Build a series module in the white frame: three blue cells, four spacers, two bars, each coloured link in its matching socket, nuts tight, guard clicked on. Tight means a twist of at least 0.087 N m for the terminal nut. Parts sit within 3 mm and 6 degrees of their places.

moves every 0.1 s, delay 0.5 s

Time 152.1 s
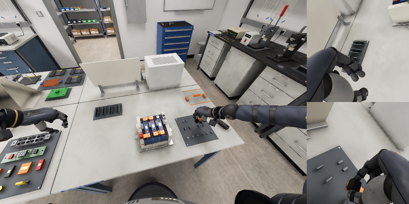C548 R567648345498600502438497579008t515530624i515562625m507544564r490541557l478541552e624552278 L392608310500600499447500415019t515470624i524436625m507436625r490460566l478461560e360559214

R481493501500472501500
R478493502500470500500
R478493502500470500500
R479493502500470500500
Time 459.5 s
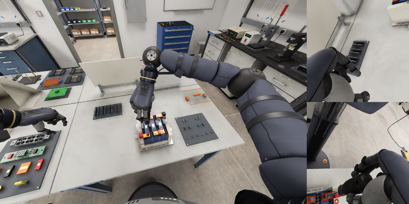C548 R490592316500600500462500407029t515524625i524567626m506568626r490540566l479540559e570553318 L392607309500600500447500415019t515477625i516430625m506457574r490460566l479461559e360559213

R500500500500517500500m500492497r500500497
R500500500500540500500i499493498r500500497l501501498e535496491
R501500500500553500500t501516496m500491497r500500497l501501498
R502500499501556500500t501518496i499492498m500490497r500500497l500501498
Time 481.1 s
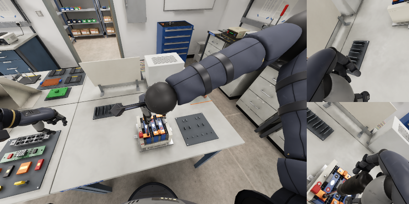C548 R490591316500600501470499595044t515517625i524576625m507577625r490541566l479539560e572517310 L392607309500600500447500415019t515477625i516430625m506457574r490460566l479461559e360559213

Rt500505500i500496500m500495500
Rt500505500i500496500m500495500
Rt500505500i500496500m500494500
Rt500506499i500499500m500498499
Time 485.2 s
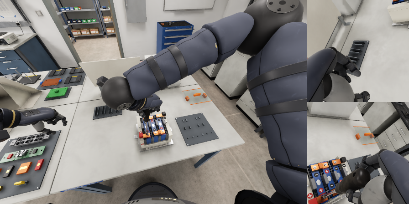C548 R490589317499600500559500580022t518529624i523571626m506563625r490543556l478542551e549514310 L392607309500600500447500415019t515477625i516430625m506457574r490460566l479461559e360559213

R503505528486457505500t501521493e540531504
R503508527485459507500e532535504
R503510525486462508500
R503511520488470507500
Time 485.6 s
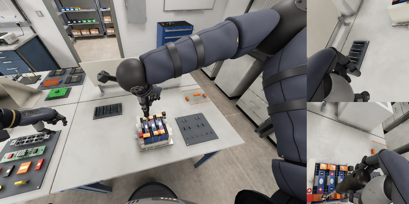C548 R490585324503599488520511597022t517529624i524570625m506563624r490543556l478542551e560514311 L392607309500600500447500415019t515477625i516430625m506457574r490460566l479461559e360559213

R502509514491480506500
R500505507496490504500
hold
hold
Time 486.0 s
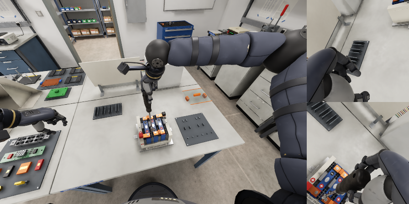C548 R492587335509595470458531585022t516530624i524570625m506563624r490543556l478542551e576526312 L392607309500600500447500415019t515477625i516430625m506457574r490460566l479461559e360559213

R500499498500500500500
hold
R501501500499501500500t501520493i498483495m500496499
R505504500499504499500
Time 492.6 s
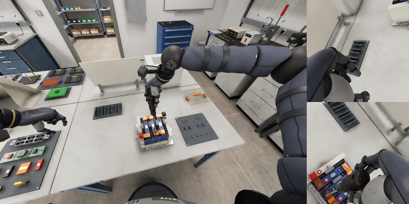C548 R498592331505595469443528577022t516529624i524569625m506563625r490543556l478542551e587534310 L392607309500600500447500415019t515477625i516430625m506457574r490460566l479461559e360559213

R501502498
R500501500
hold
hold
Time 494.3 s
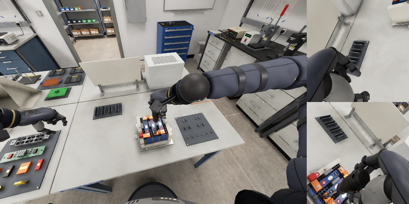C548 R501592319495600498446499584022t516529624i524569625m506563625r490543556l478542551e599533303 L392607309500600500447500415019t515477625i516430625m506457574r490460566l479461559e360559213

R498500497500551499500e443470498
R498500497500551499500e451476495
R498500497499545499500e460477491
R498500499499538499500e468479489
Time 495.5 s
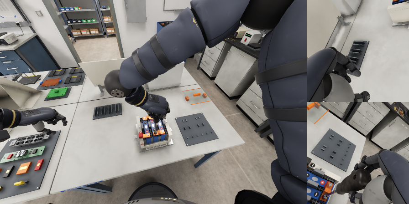C548 R500592316501600505600499508022t513530624i525569625m506564625r490543556l478542551e538499300 L392607309500600500447500415019t515477625i516430625m506457574r490460566l479461559e360559213

Rt502509498i498492498m500499500
R499500498500498500500t500499500i500501500m500501500
R499500500500497500500t500498500i500502500m500502500e503501503
R501500501500497500500t500497500i500503500m500503500e504502504
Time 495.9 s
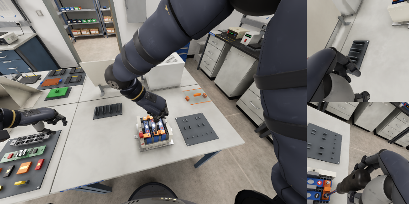C548 R499592317501600505599499486022t515529624i525569625m506563625r490543556l478542551e527494290 L392607309500600500447500415019t515477625i516430625m506457574r490460566l479461559e360559213

R503501501499483500500t500497500i500503500m500504500e515504510
R503501500499460500500t500491500i500508500m500511500r500499502l501499502e534512523
R501499500499446500500i499505500r500497504l500499502e549522533
R500499501500443501500i499501500r500498507l501498505e548517524
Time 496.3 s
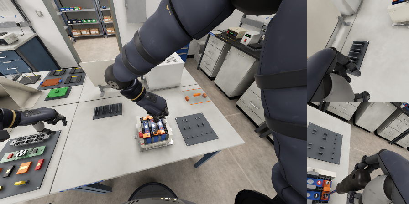C548 R499592316501600505599499488025t515528624i525571625m506564625r490543556l478542551e527494291 L392607309500600500447500415019t515477625i516430625m506457574r490460566l479461559e360559213

R501500502501442501500l500499503
R500500501500442500500r500500504l501499505
R500499500500442500500r500500502l501499504
R500499501500442500500r500500502e558505495
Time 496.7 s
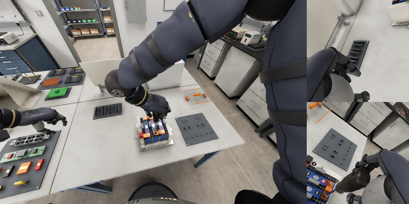C548 R500592316500600503596499529038t515522624i525577625m506572625r490542557l478542552e535496296 L392607309500600500447500415019t515477625i516430625m506457574r490460566l479461559e360559213

R501500502500443500500r500500502
R502500502500444500500e560515490
R502500501500450500500
R501499501500459501500e535510489
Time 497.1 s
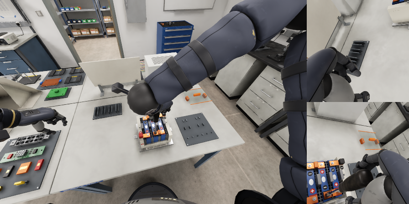C548 R499592317497600501539501592043t515518624i524576625m506576625r490541564l478540557e555500302 L392607309500600500447500415019t515477625i516430625m506457574r490460566l479461559e360559213

R500500501500465501500
R499500501500467500500
R499500501500470500500
R500499502500472501500e514519503
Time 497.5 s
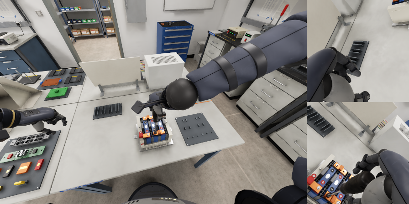C548 R499591317498600498456501590043t515518624i524576625m506576625r490540566l479539559e580504299 L392607309500600500447500415019t515477625i516430625m506457574r490460566l479461559e360559213

R501500502500472501500e520540511
R501500501501472501500e519552515
R501500501501467500500e513558517
R501500501501461500500e502562519
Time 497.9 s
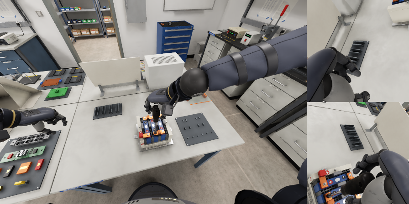C548 R500592317500600498416501554043t515518624i524576625m506576625r490540566l479539559e592508296 L392607309500600500447500415019t515477625i516430625m506457574r490460566l479461559e360559213

R500500501500456500500e489559521
R499501501500449500500
R499501501501444500500
R499500501501442501500e456509522
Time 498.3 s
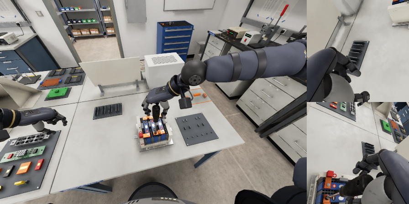C548 R499591318500600498401500514043t515518624i524576625m506576625r490540566l479539559e599522299 L392607309500600500447500415019t515477625i516430625m506457574r490460566l479461559e360559213

R499499500500447501500
R499499500500468500500
hold
hold
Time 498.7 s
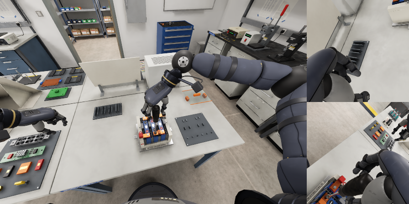C548 R500592318501600499416500446043t515518624i524576625m506576625r490540566l479539559e594546308 L392607309500600500447500415019t515477625i516430625m506457574r490460566l479461559e360559213

R502500500501500499500
Rt500505500i500495500m500496500
hold
Ri500495500m500496500
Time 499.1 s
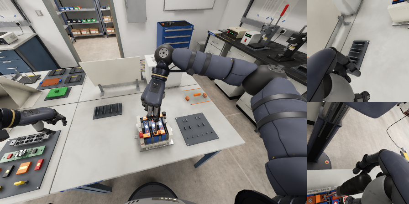C548 R500591318499600498462498407043t515518624i524576625m506576625r490540566l479539559e579549315 L392607309500600500447500415019t515477625i516430625m506457574r490460566l479461559e361559213

Rt500504500i500495500m500496500
Ri500495500m500496500
Rt500504500i500495500m500496500
Rt500504500i500495500m500496500
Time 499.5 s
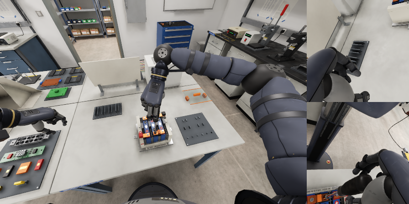C548 R500591318500600499463499407039t515520624i524574625m506574625r490540566l479539559e578548316 L392606309500600500447500415019t515477625i516430625m506457574r490460566l479461559e360559213

Rt500499500i500495500m500496500
Rt501505499i500498499m500499499
Rt501513497i499496498m500497498r500500497l500500498
Rt502521495i499494498m500494498
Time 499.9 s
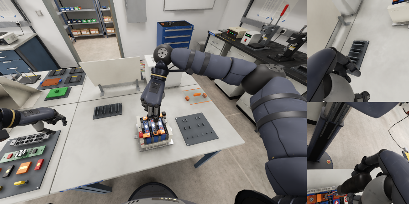C548 R500591318500600499462499407029t515524624i524567625m506569625r490540566l479539559e578548316 L392606309500600500447500415019t515477625i516430625m506457574r490460566l479461559e360559213

Ri499491498m500493498r500500497l501500497
R500500500500505500500i499489497m500491497r500500497
R500500500501525500500i498489497l501501498
R501500500501544501500r500500497l500500498e539494484
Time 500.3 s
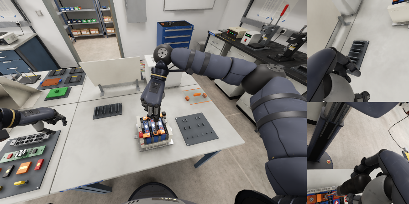C548 R500591318500600499462499407027t515524624i524565625m506567625r490540566l479539559e578548316 L392606309500600500447500415019t515477625i516430625m506457574r490460566l479461559e360559213

R502500499501552501500l500500498
R502500499500553501500r500501497l500500498
R501500499500549501500e532483479
R500500500501545501500r500501498l500501498e523473481
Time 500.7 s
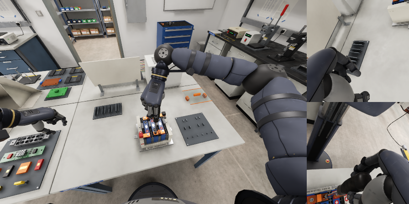C548 R500591318501600499455500411024t515527624i525565625m506567625r490540562l479539556e579548315 L392606309500600500447500415019t515477625i516430625m506457574r490460566l479461559e360559213

R499500500501541501500
R499500500500538501500r500501498e507475489
R500500500500536501500
R501501499500537500500l500501499e497494501
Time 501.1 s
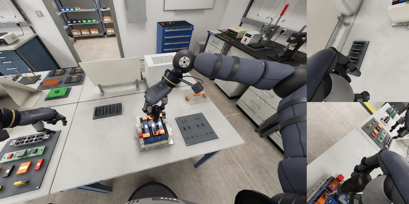C548 R500591319500600500406500467024t515527624i524565625m506567625r490541559l479540553e595545308 L392606309500600500447500415019t515477625i516430625m506457574r490460566l479461559e359559213

R500501499500539500500
R500501500500542500500
R500501501500546500500
R499501501500550500500
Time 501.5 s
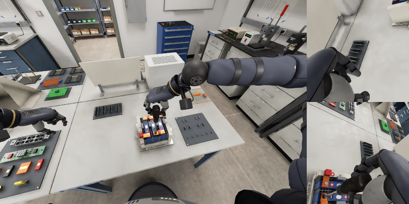C548 R500591319500600501404499527024t515527624i524565625m506567625r490542557l478541552e602534301 L392607309500600500447500415019t515477625i516430625m506457574r490460566l479461559e360559213

R499501500500552500500e447486522
R500501500500553499500
R500501500500554499500e440488515
R500501500500554499500e441477505
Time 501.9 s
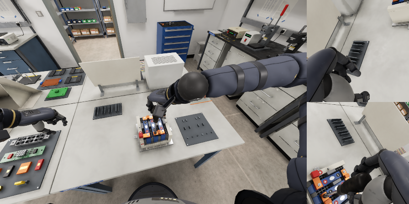C548 R500591318500600501436499577024t515527624i524565625m506567625r490542556l478541551e598531303 L392607309500600500447500415019t515477625i516430625m506457574r490460566l479461559e360559213

R501501500499554499500e446472497
R501501499499554499500e452472492
R501501499499554499500e457474489
R501501500499554500500e464477487
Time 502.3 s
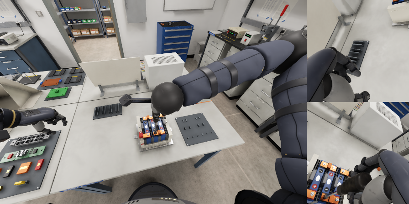C548 R500591319499600501509499600024t515527624i524565625m506567625r490542556l478541551e578527312 L392607309500600500447500415019t515477625i516430625m506457574r490460566l479461559e360559213

R500502499499550500500e460465475
R500502499499546500500e449453458
R499501500500535500500e457466462
R499500500500517501500t505518495r499501500
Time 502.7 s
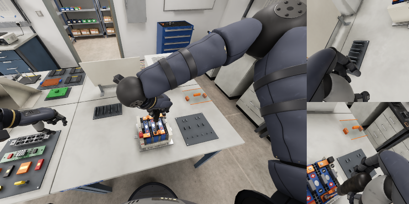C548 R500591319500600502579499562024t515527624i524565625m506567625r490542556l478541551e556516312 L392607309500600500447500415019t515477625i516430625m506457574r490460566l479461559e360559213

R500501501
R502501502
R502501501500500500500
hold
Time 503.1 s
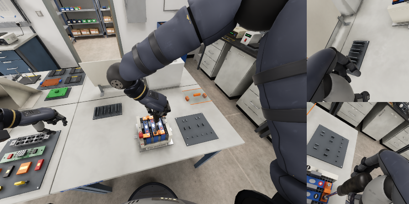C548 R500591319501600501600499494024t513527624i524565625m506567625r490542556l478541551e537500300 L392607309500600500447500415019t515477625i516430625m506457574r490460566l479461559e360559213

hold
R499500500500500500500
hold
hold
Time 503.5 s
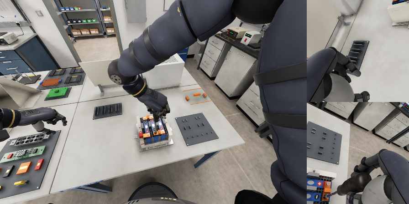C548 R500591319500600501599500486024t515527624i524565625m506566624r490543556l478542551e532497296 L392607309500600500447500415019t515477625i516430625m506457574r490460566l479461559e360559213

R501500500
Rm500493498
hold
Rt501515496i499492498m500494499
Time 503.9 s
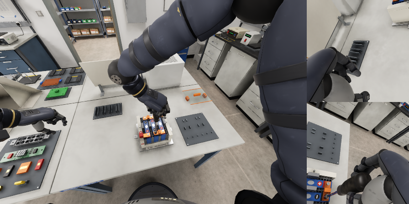C548 R500591319500600502599500485024t515527624i524565625m506566624r490543556l478542551e533497296 L392607309500600500447500415019t515477625i516430625m506457574r490460566l479461559e360559213

R500501500500499500500t500506499i500497499m500498499
R501501499499497500500t500499500i500501500m500501500
R501501499499497500500t500498500i500502500m500502500
R501501500500495500500t500497500i500503500m500503500e504503504
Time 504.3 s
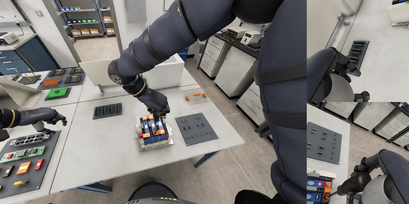C548 R500591319500600502599500485024t515527624i524565625m506566625r490543556l478542551e532497296 L392607309500600500447500415019t515477625i516430625m506457574r490460566l479461559e360559213

R501501500500476499500t500496500i500504500m500504500e519510515
R501501500499454499500t500493500i500509500m500507500r500499504l501498502e536521526
R500500501500444500500l501498505e539518521
R501499501501443501500m500504500r501497504l500499504
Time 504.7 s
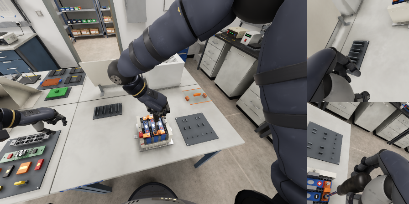C548 R500591319500600501599500488027t515525625i524566625m506567625r490543556l478542551e532497296 L392607309500600500447500415019t515477625i516430625m506457574r490460566l479461559e360559213

R500499499500443500500r500499505l500499502
R499499498500442500500r500499505l500500502
R499500499500442500500r500501503e550500495
R501500501500442500500r500500502l501500502
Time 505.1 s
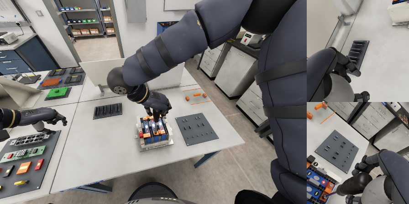C548 R501592319501600500594499535039t515519625i524574626m506574625r490542558l478540552e541501302 L392607309500600500447500415019t515477625i516430625m506457574r490460566l479461559e360559213

R502500501500442500500e561511491
R502500500500444500500l500500502
R501500500500451500500r500500501l500500502e548515488
R500500500500459500500
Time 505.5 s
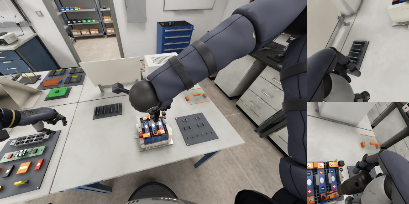C548 R500591319500600500532500595044t515517625i524577626m506576625r490540564l478539556e558502304 L392607309500600500447500415019t515477625i516430625m506457574r490460566l479461559e360559213

R499500501499463500500
R500500501499466500500e515503493
R500499502500470501500e514512499
R500499502500471501500e517533508
